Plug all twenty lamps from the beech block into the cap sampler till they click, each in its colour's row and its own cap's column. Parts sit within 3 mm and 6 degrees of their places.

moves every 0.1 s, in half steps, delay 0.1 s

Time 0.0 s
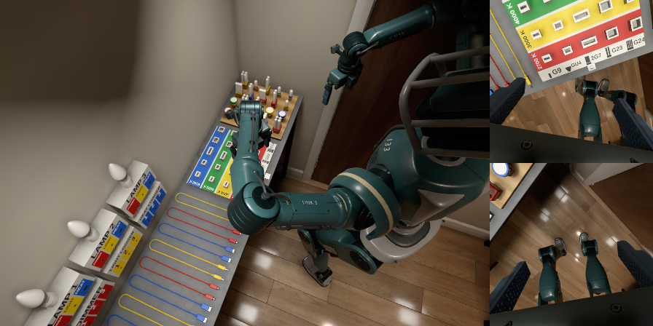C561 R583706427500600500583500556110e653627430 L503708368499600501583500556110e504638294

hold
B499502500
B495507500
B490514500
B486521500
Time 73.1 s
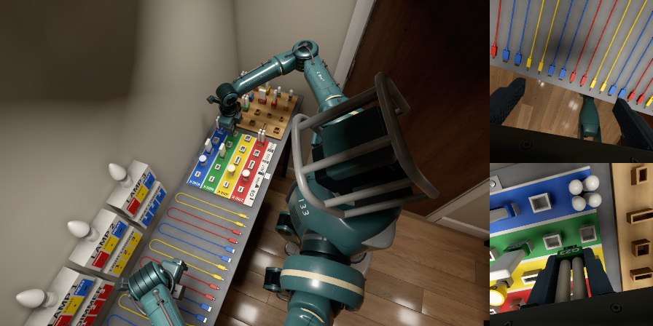C561 R481745412500600500538500592031e546677444 L451708263499600500527500596110e499638207

R490518487
R498506497
hold
hold
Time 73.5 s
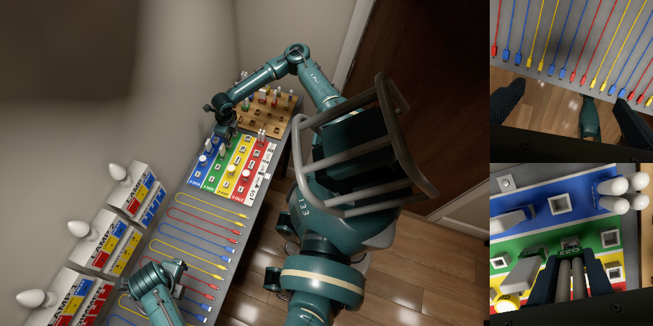C561 R479748410500600500538500592031e544677443 L451708263499600500527500596110e499638207

R500504500
R500510500
R500516500
R500518500
R500522500
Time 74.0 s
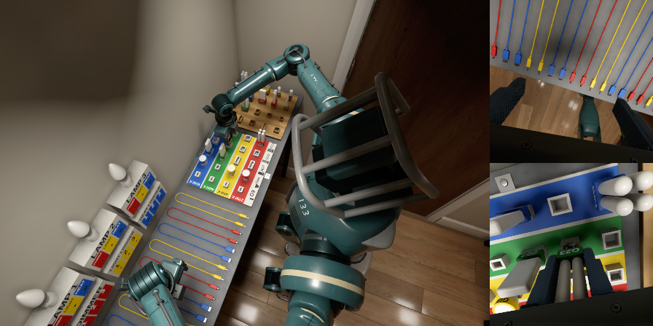C561 R479750410500600500538500592031e544678443 L451708263499600500527500596110e499638207

R500526500
R500532500
R500532500
R500532500
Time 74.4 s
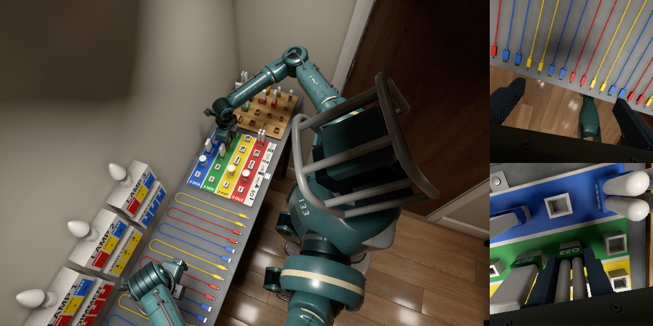C561 R479754410500600500538500592031e543680442 L451708263499600500527500596110e499638207

hold
hold
hold
R500514500
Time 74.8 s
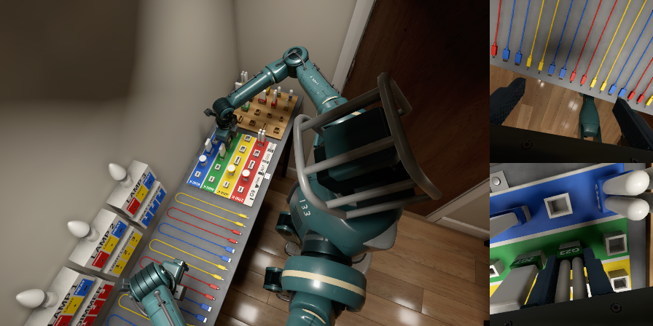C561 R479754410500600500538500592031e543680442 L451708262499600500527500596110e499638207

R500498500
R500496500
hold
hold
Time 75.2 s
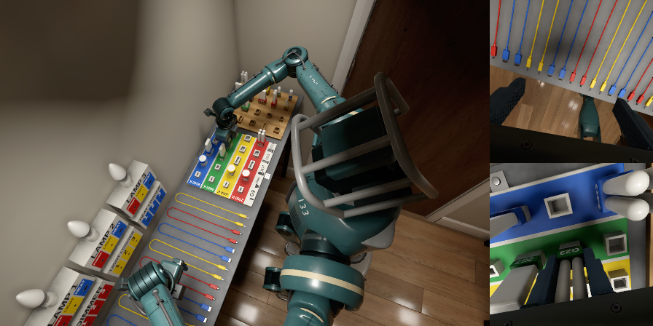C561 R479754410500600500538500592031e543680443 L451708263499600500527500596110e499638207

hold
R500494500500500500513
hold
R500496500
hold
